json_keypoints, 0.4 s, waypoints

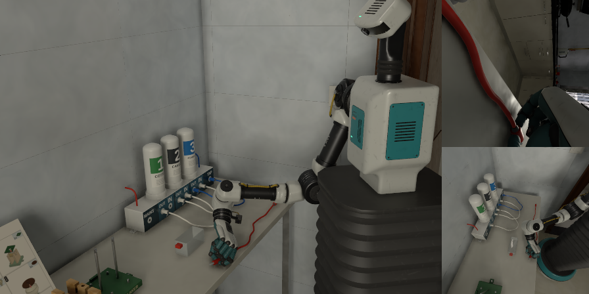R 477 -93 822, 58 38 -72, -55 84 0, 2, tips 18 35 106, 18 60 108, 6 43 67, -9 40 59, -21 39 54. Base. Camera 561 1136 1646, -9 -94 -33, -99 11 -4
{"arm": {"points": [407.7, -138.9, 908.0, 483.6, -102.7, 821.6, 471.4, -84.1, 821.5], "thumb": [17.9, 34.5, 105.5], "index": [18.1, 60.0, 107.6], "middle": [6.2, 43.4, 66.7], "ring": [-9.4, 39.8, 59.1], "little": [-21.0, 39.5, 53.8]}, "base": [0.0, 0.0, 0.000]}

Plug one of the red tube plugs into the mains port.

{"arm": {"points": [407.4, -139.1, 908.9, 483.6, -101.5, 823.6, 472.6, -84.7, 823.6], "thumb": [19.0, 48.2, 98.7], "index": [21.9, 44.1, 98.3], "middle": [6.2, 43.5, 63.7], "ring": [-9.4, 40.8, 57.1], "little": [-21.0, 40.5, 51.8]}, "base": [0.1, 0.0, 0.000]}
